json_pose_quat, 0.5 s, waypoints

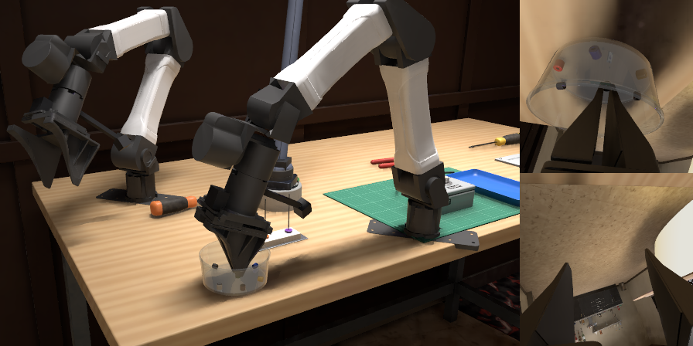R 306 -303 118, 65 4 -76, 22 95 23, 75. L 339 35 21, 27 -29 -92, 69 73 -2, 7. Camera 1015 285 402, -91 -29 -30, -31 95 0
{"right": {"position": [0.306, -0.303, 0.118], "rotation": [0.338, 0.143, 0.927, 0.072], "gripper": 0.075}, "left": {"position": [0.339, 0.035, 0.021], "rotation": [0.183, 0.360, 0.911, -0.086], "gripper": 0.007}}

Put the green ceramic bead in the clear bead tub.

{"left": {"position": [0.339, 0.035, 0.023], "rotation": [0.183, 0.361, 0.910, -0.087], "gripper": 0.032}}
